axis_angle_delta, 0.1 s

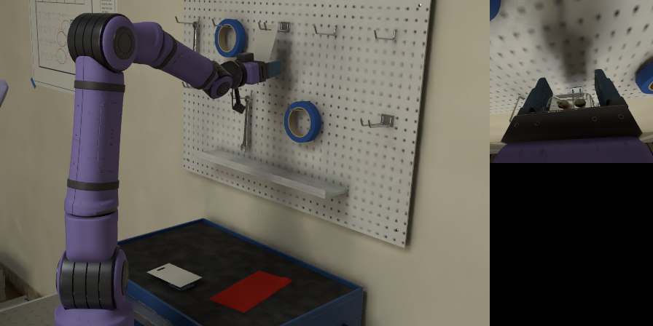R 856 86 567, 99 1 13, -1 100 -2, 72. Camera -323 -1103 741, 66 71 -26, 74 -68 3

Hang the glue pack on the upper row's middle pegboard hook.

position: 1.7 0.2 -0.4; rotation: 0.03 -1.00 0.08 6.5; gripper: 6.7
